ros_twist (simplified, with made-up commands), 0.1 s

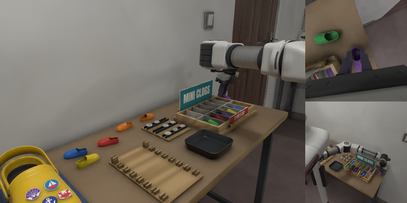R 537 -609 32, 21 -12 -97, -51 -86 0, 21. Base. Camera 403 514 385, 40 -85 -33, -91 -41 -3

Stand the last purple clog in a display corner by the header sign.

twist: {linear: {x: 0.003, y: 0.002, z: 0.128}, angular: {x: 0.00, y: 0.00, z: 0.00}}
gripper: {position: 0.000}
cmd_vel: {linear: {x: 0.000, y: 0.000}, angular: {z: 0.00}}
